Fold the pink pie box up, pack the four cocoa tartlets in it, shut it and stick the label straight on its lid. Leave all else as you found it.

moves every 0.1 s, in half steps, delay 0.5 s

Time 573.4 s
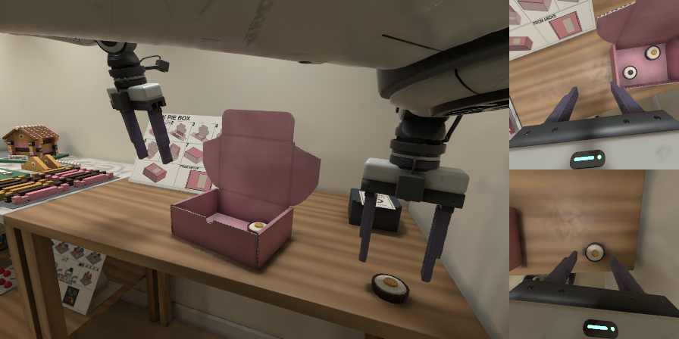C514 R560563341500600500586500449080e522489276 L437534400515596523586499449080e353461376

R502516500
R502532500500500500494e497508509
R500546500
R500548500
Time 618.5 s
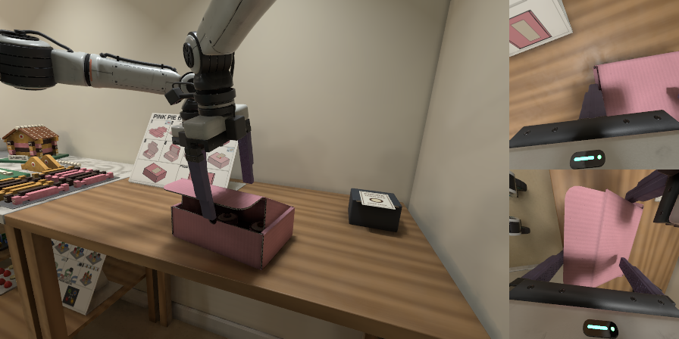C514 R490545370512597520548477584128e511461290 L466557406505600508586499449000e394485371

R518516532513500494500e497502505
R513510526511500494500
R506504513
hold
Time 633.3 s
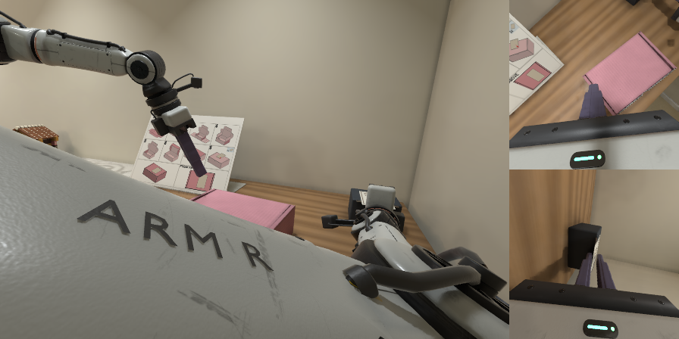C514 R580556398545514588504401513000e519528273 L467543403536590524555500417000e369473380

R500486500
R500466500500500500500
R497440496
R496424490
R500448490
R501482496
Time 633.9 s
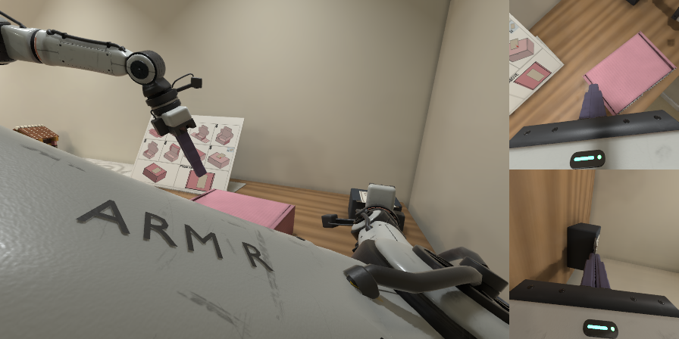C514 R580556398545514588504401513000e520526272 L467543403536590524556500417000e369473380

hold
hold
R463494474
R426492448500502500500
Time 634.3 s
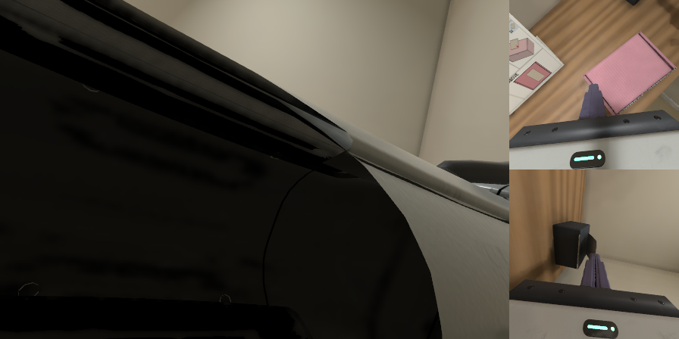C514 R579544397545513588504401513000e526515269 L467543403536590524555500417000e369473380

R418494435500506500500
R417500439e513482445
R412502450500504500500
R406498461500504500500
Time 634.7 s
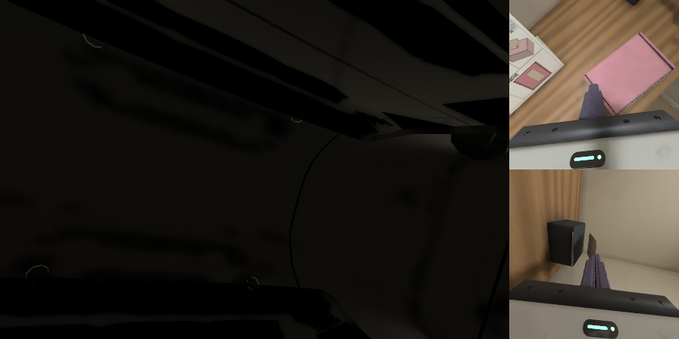C514 R578542396545514588504401513000e528511264 L467543403536590524556500417000e369473380

R400500474500504500500
R398498487502504500500
R396500495502504500500
R396500499500504500500e490518546
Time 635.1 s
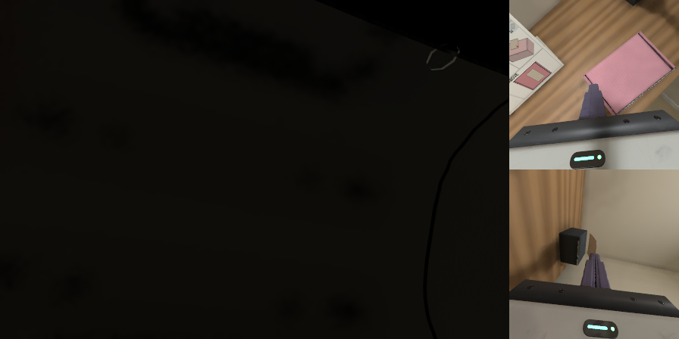C514 R562541384547514587505401514000e531507254 L467543403536590524555500417000e369473380

R396500499500504500500e485520555
R396500499500504500500e478528561
R396504499500504500500e471534566
R396504499500504500500e463536571
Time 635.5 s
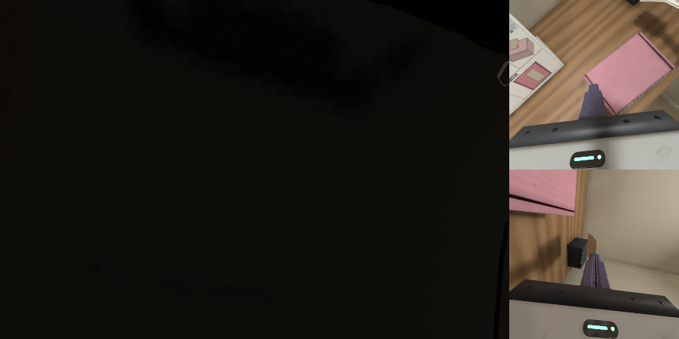C514 R540541377550514585505401513000e531509252 L467543403536590524556500417000e369473380

R396508499500504500500e456538572
R405508500502504500500e451538567
R443506500e467524542
R484502499500502500500
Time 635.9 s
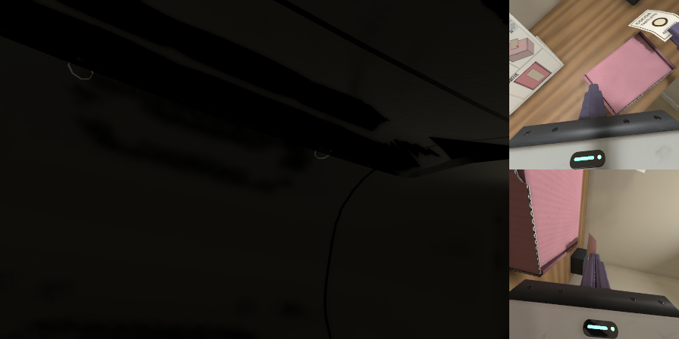C514 R514541377553514584506401513000e526516267 L467543403536590524556500417000e369473380

hold
hold
hold
hold
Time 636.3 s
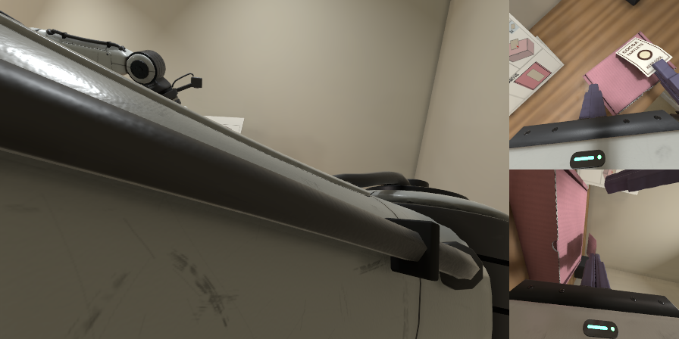C514 R495543376555514582506401513000e518522278 L467543403536590525556500417000e369473380

R500512500 L531502493
R498524500500498500500 L562504485
R500528498 L576506479
R500526498 L574506479
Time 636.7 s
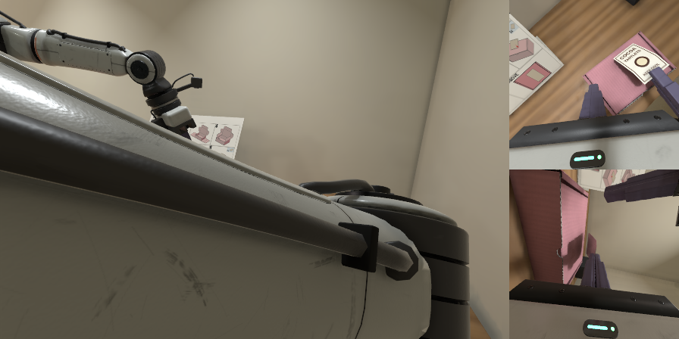C514 R492543376556514582506401513000e517523280 L467543403536590524555500417000e369473380

R497524496 L572504482e572508469
R495522495 L572506482
R497520492 L572506482
R497520492 L568510482
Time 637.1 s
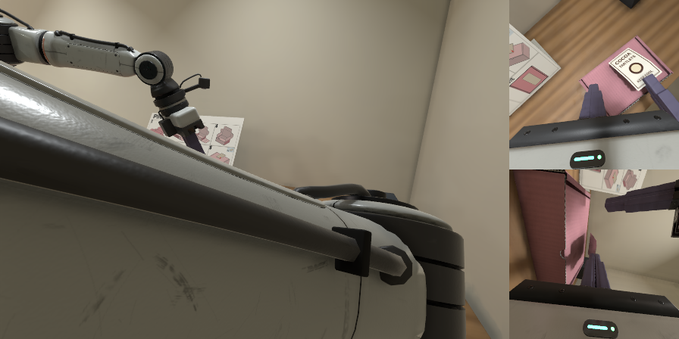C514 R492545376555514582506401513000e517524280 L474543401536590524555500417000e375474378

R499512496 L551528487
L531548493502498498500
L514548498
R500500500500500500514 L504536499
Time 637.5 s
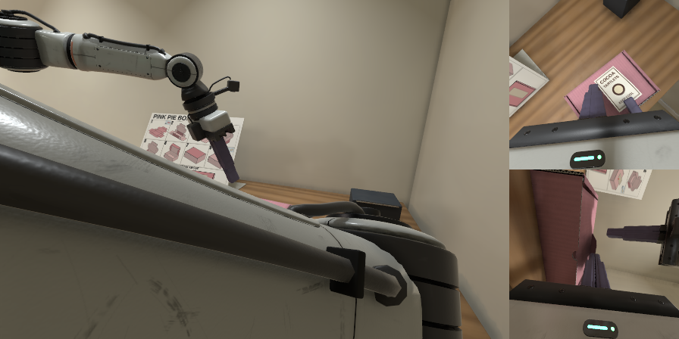C514 R492551375555514582506401513000e516527279 L490545397536590524556500417000e392477372

R500498500500500500508 L500518502
R500496500500500500514
R500496500
R500496500
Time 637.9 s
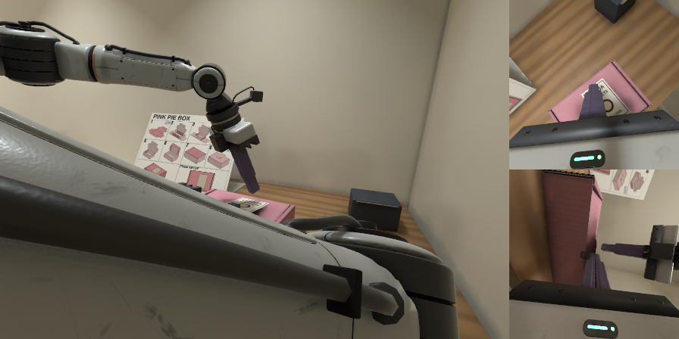C514 R491553374555514582506401513000e515528278 L502551394536590524556500417000e404484364

hold
R500500498
R493500485
R485498470
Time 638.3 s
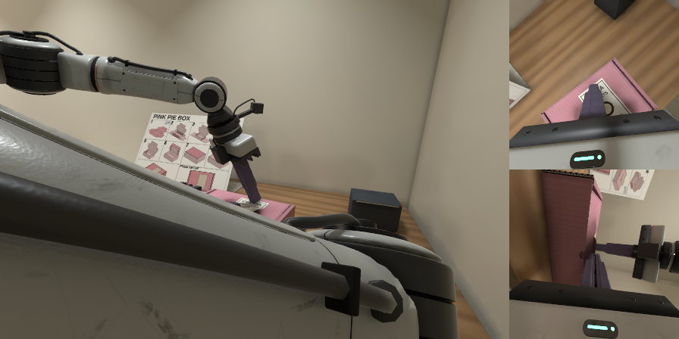C514 R491553374555514582506401513012e515528278 L502556393536590525556500417000e404487364

R482498465
R484498468e502502498
R491498481
hold
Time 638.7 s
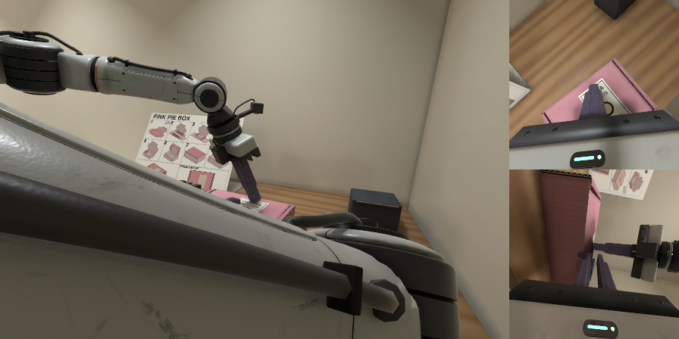C514 R491552374555514582506401512014e515528278 L502556393536590525556500417000e404487364

R500500500
hold
R504500497498500502516
R522490484492502514500 L500504500
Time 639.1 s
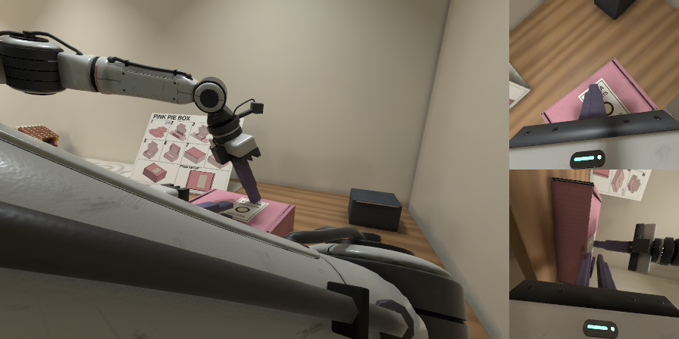C514 R488552367555514582506401513014e516529277 L502556393536590525556500417000e404487364

R539480469486506525532
R544476460485506529500 L497496496e498486500
R544474460483506529540 L494486489e493482505
R546472462483506529526 L484486464e480476516
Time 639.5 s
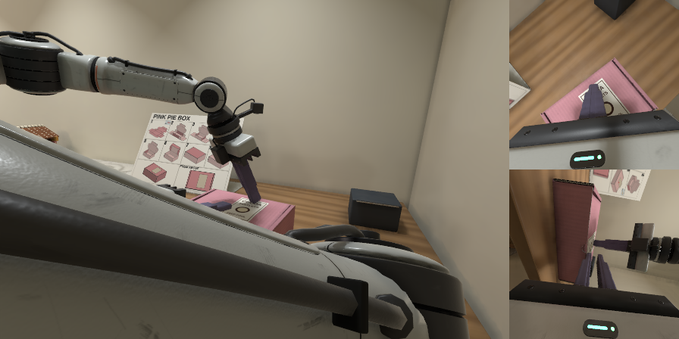C514 R487552366555514582506401513014e516529277 L502556393536590525556500417000e404487364

R547472466483506529524 L474496446e473472519
R550472471483506529500 L479512461e482488513
R553470477483506529516 L492520487e497504505
R556470482483506529500 L500516498e502506500
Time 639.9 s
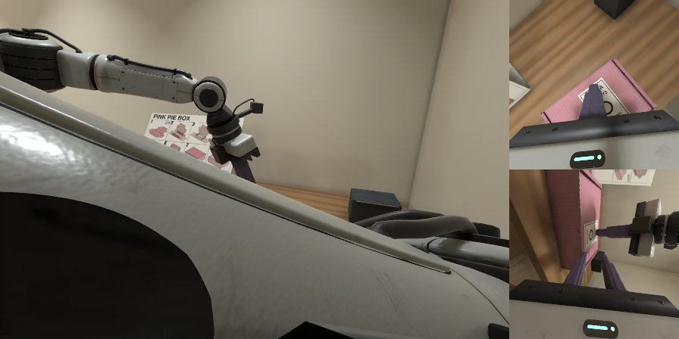C514 R496548359554533578525406522048e522524269 L502555393536590525556500417000e404485364

R554470485483506529516
R554470485483508529500 L499496496
R555468487483508529515 L494486487
R555468487483506529500 L482486465
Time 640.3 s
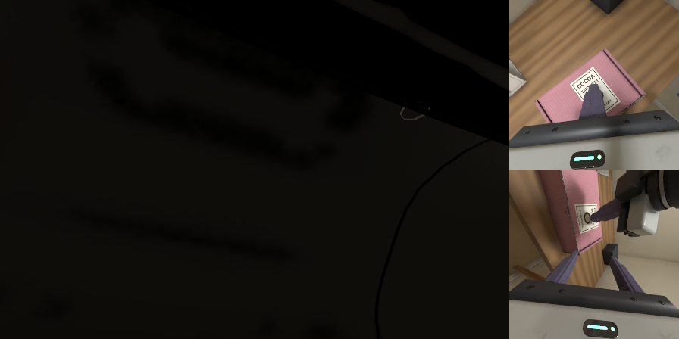C514 R506541352547554570546418533090e530512256 L498555384537590525556500417000e399481367

R548470486487504529500 L473498446
R529482491493504517500 L481512463
R508494497497502505500 L496520487
L500516500
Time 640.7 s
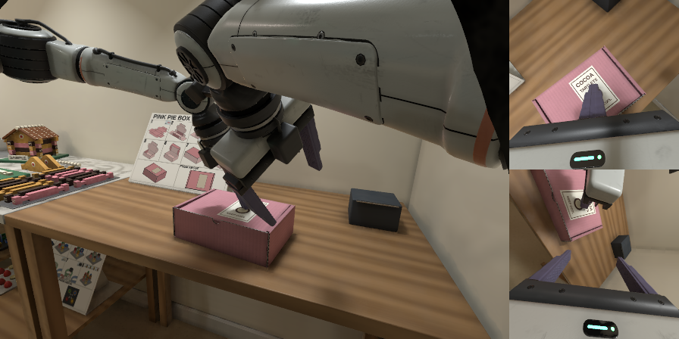C514 R519534348536572559565435539122e533502246 L498555384536590525556500417000e399481367

hold
hold
hold
hold
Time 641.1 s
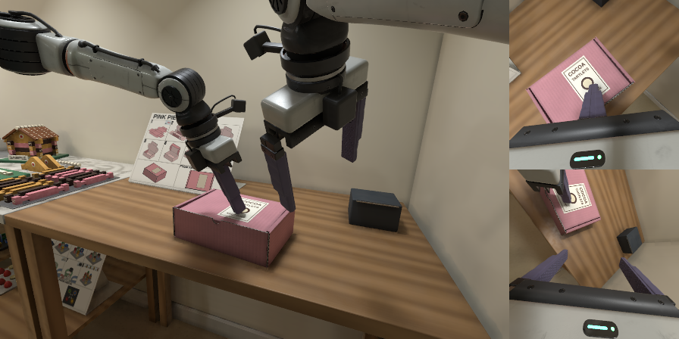C514 R527528346525582552576451542128e533497244 L494556375537590525556500417000e396478369

L490466504e488476502
L477430506500500502540e471456507
R500498500 L451430508500500500540e448452519
L423454511498500500540e426458529
L410466517498500500540
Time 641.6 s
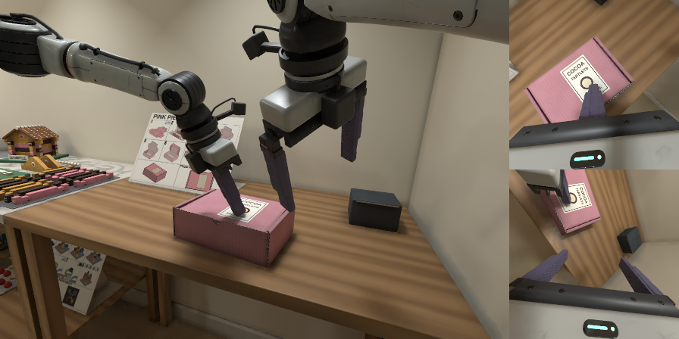C514 R527528346525582551576450542128e533497244 L494556375537590525556500417000e397479369

L408468518500500500540
L409468515500500502540
L409468515498500502540
L410468517498500502540e408484510
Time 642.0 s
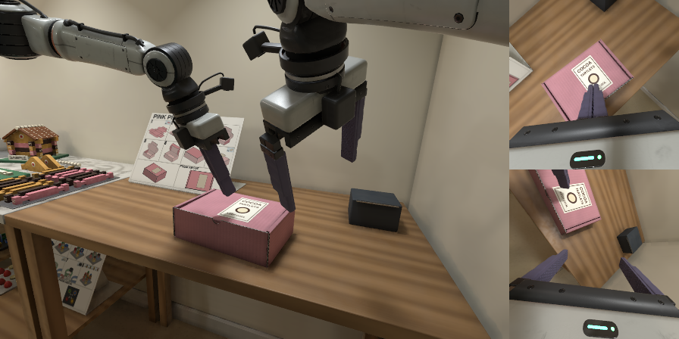C514 R527528346525582552576450542128e533497244 L485544377537590525556500417012e390471371

L408468518500500502526e407482502
L407470516e404490498
L413472515e412498495
L447482509498500502500e446500495
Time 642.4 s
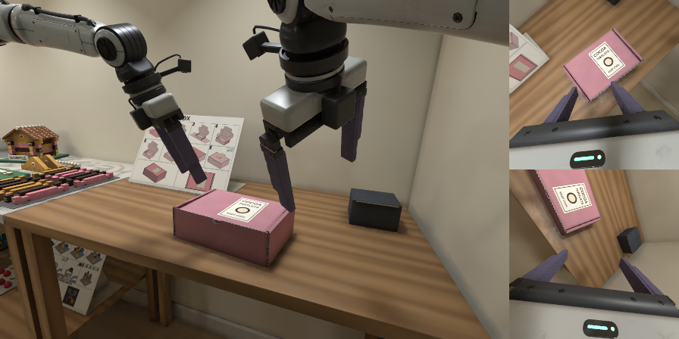C514 R527528346525582552576450542128e533497244 L465537380537590525556500417092e370465377

hold
hold
hold
hold
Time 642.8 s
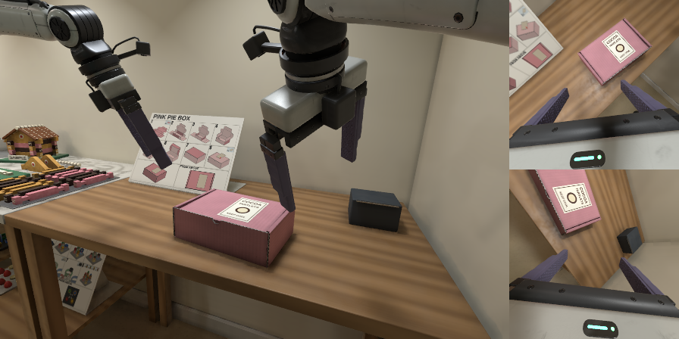C514 R527528346525582552576450542128e533497244 L443529384537589525556500417128e344462378

hold
hold
hold
hold
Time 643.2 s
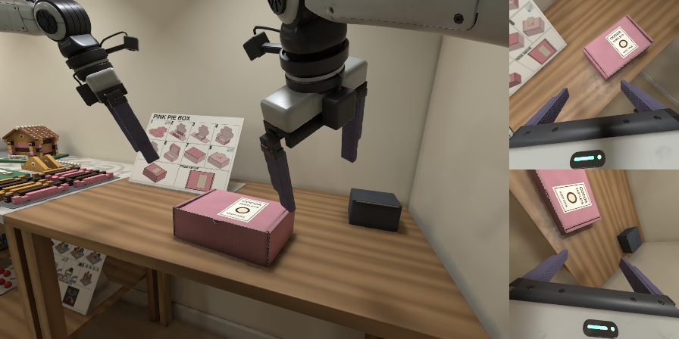C514 R527528346525582551576450542128e533497244 L441528385536590525556500417128e342462378

hold
hold
hold
hold
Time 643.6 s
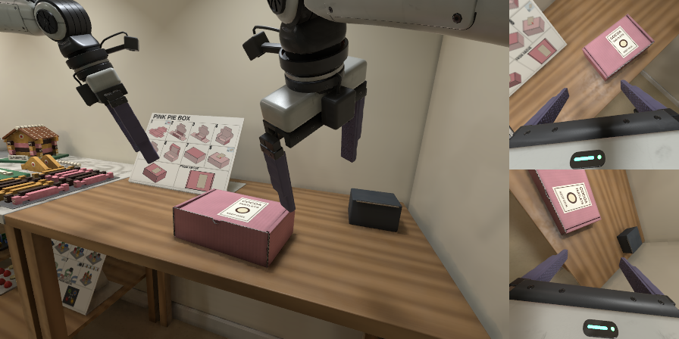C514 R527528346525582551576450542128e533497244 L441528385536590525556500417128e342462378

hold
hold
hold
hold
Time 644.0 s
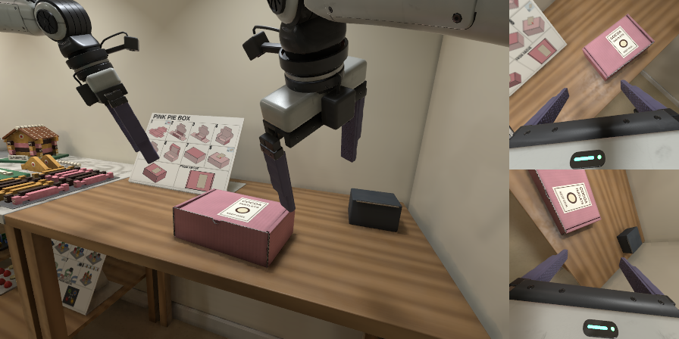C514 R527528346525582551576450542128e533497244 L441528385536590525556500417128e342462378

done
